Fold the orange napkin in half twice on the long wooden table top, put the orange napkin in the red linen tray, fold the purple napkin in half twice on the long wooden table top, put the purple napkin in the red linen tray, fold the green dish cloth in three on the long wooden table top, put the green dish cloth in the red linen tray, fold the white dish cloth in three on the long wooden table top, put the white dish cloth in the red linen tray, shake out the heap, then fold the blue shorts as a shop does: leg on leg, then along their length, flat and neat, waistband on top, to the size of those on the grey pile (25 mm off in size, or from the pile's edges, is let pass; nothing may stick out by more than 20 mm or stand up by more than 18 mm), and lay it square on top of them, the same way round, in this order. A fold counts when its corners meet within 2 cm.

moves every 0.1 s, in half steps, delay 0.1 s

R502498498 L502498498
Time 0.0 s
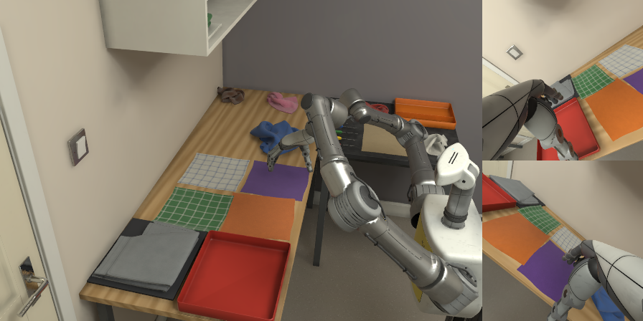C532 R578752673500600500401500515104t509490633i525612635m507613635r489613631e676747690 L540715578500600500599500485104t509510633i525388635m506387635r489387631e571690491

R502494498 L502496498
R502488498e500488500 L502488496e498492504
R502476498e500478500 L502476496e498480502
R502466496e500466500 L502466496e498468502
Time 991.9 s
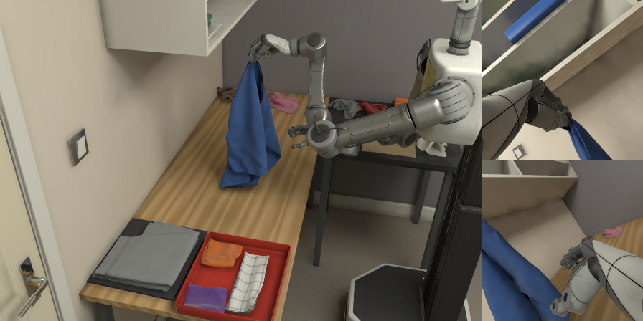C532 R552748682404526498494485599073t511507634i525595635m506596635r488596632e673754708 L511660676431571517568571482000t518454635i527444636m508446635r489449632e570700597

R492508490486508500500e470498492 Lt507454473
R494506492490506500500e474496496 Lt507454473
R498502494494504500500e480496500 Lt507454473
Lt507454473
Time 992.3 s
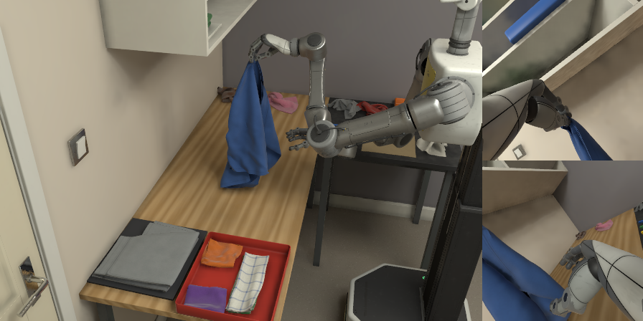C532 R550750681403526500498492600073t511507634i525595635m506596635r488596632e668754707 L511660676431571517568571482000t518454635i527444636m508446635r489449632e570700597

Lt507454473
R502498500 Lt507454473
Lt507454473
Lt507454473
Lt507454473
R502498500 Lt507454473
Lt507454473
Lt507454473
Lt507454473
Lt507454473
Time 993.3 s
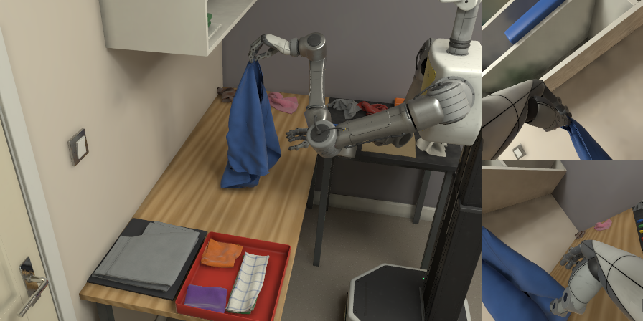C532 R550750681403526501499493600073t511507634i525595635m506596635r488596632e668754707 L511660676431571517568571482000t518454635i527444636m508446635r489449632e570700597

Rt500502500i500498500m500499500r500499500 Lt507454473
R498494498t501505500i500495500m500495500r500495500 Lt507454473
R494490496 Lt507454473
R490486494t500504500i500498500m500499500 Lt507454473
R486484492t501514499i500492500m500497500 Lt507454473
R482482492t500501500i500499500m500499500 Lt507454473
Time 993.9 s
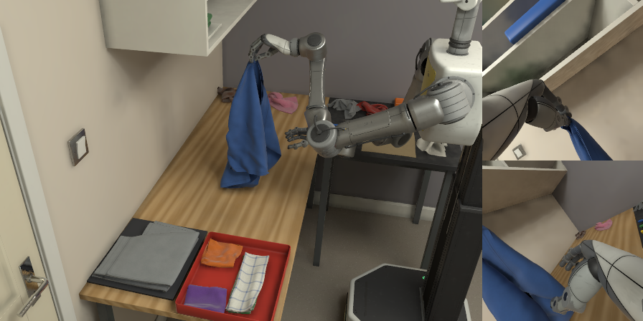C532 R548748680403526501499493600063t512512634i525590635m506592635r488591632e665754706 L511660676431571517568571482000t518454635i527444636m508446635r489449632e570700597

R478482492i500501500 Lt507454473
R478484494e466490502 Lt507454473
R478486496e460488510 Lt507454473
R478490500e460486516 Lt507454473
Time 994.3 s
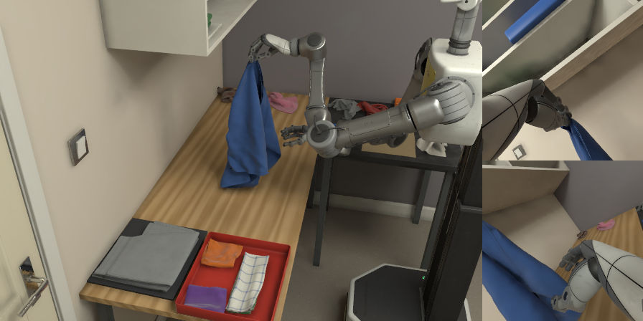C532 R543745679403526501499493600061t512513634i525590635m506590635r488591632e659752706 L511660676431571517568571482000t518454635i527444636m508446635r489449632e570700597

R476492502t500499500e462486516 Lt507454473
R476492504e466486510 Lt507454473
R476492504 Lt507454473
R474492504 Lt507454473
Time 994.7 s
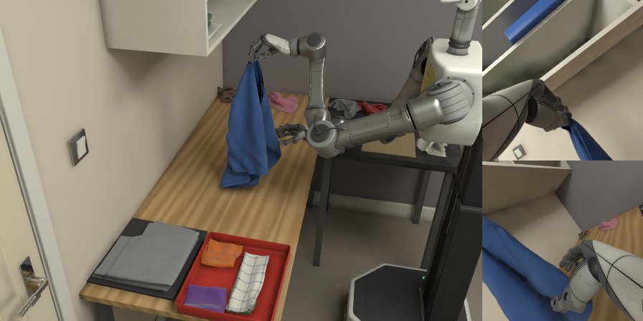C532 R538743680403526501499493600062t512512634i525590635m506590635r488591632e652749708 L511660676431571517568571482000t518454635i527444636m508446635r489449632e570700597

R474494504 Lt507454473
R474494504 Lt507454473
R474494504 Lt507454473
R476496504 Lt507454473
